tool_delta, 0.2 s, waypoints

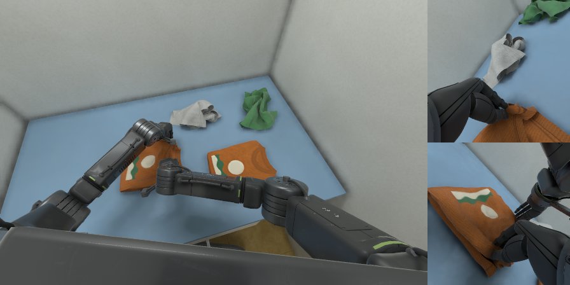R -166 659 276, 0 100 0, -36 0 93, 2, tips 12 33 106, 20 46 106, 3 49 106, -11 45 103, -26 49 94. L -183 657 436, 0 100 0, -15 0 -99, 0, tips 13 -29 106, 21 -40 105, 2 -42 107, -10 -38 102, -23 -40 92. Base. Head 6 57. Camera 1495, 0 84 54, 100 0 0

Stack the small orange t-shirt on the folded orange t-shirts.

R500498503500500500547t501472498i499525499m500521500r500522500l502523498 L500499503500500500500t502479493i496509496m502508496r500500499l500500500 B500500500
